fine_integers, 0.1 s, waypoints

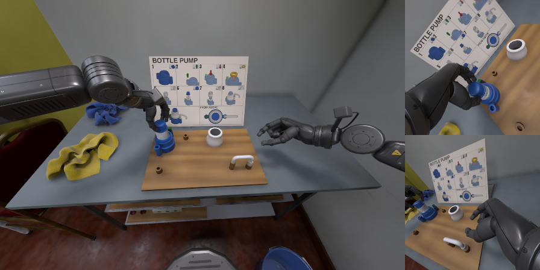R 467 -226 114, -1 82 -57, 100 1 0, 13, tips 15 27 124, 15 67 126, 7 44 74, -10 40 66, -21 39 60. L 535 125 135, 1 0 -100, -93 38 -1, 40, tips 16 -18 124, 25 -73 125, 7 -73 125, -10 -43 56, -22 -42 51. Base. Head -3 37. Camera 152 -5 461, 70 -4 -72, -5 -100 1
46722,-22600,11442,-16366,-16447,-8534,1279,1517,2744,12409,1523,6662,12551,662,4383,7434,-978,3991,6644,-2146,3948,5960,53509,12495,13469,-17513,26050,-83,3997,1555,-1829,12436,2450,-7327,12529,657,-7325,12545,-1005,-4316,5571,-2185,-4156,5107,0,0,0,-468,6518

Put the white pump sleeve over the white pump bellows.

46693,-22566,11480,-16429,-16439,-8549,1332,1498,2696,12412,1524,6670,12503,657,4398,7441,-991,4010,6585,-2123,3950,5913,53530,11837,15741,-17381,26214,-30,6669,1498,-339,12438,2400,-8865,12531,658,-8922,12547,-1002,-4093,6153,-2136,-3995,5582,-3,40,2,-492,6514
